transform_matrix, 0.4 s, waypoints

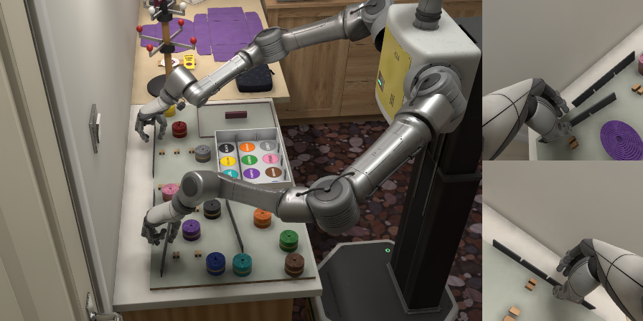R 826 -237 52, 0 0 -100, 100 0 0, 28, tips 15 28 134, 26 72 136, 6 72 136, -11 43 71. L 789 256 64, 0 0 -100, -99 11 0, 18, tips 16 -33 134, 25 -68 135, 6 -68 135, -11 -44 72. Base. Camera 698 1384 1217, -8 -78 -62, -99 10 0
right matrix: 0.003 1.000 0.003 0.826 1.000 -0.003 0.001 -0.237 0.001 0.003 -1.000 0.052; gripper: 0.028; thumb: 0.015 0.028 0.134; index: 0.026 0.072 0.136; middle: 0.006 0.072 0.136; ring: -0.011 0.043 0.071
left matrix: -0.114 -0.993 -0.003 0.789 -0.993 0.114 -0.001 0.256 0.001 0.003 -1.000 0.064; gripper: 0.018; thumb: 0.016 -0.033 0.134; index: 0.025 -0.068 0.135; middle: 0.006 -0.068 0.135; ring: -0.011 -0.044 0.072
base: 0.000 0.000 0.000

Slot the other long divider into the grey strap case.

right matrix: 0.003 1.000 0.003 0.826 1.000 -0.003 0.002 -0.237 0.002 0.003 -1.000 0.051; gripper: 0.016; thumb: 0.015 0.036 0.133; index: 0.026 0.065 0.135; middle: 0.006 0.066 0.135; ring: -0.011 0.043 0.069
left gripper: 0.019; index: 0.025 -0.069 0.135
